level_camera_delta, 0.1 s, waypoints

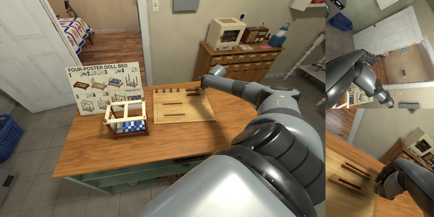R 297 596 706, 1 100 0, 7 -1 100, 5, tips 17 35 123, 25 60 125, 6 54 124, -13 41 57. L -335 30 160, 25 -13 96, 88 -38 -28, 96, tips 17 13 122, 29 -106 123, 6 -107 125, -18 -107 121. Base. Head -33 50. Camera 660, 0 76 65, 100 0 0

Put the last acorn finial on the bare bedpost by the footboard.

R468468469499483500495t502512496i499493497m500496498r500500499 L500500499 B500500500 E501500
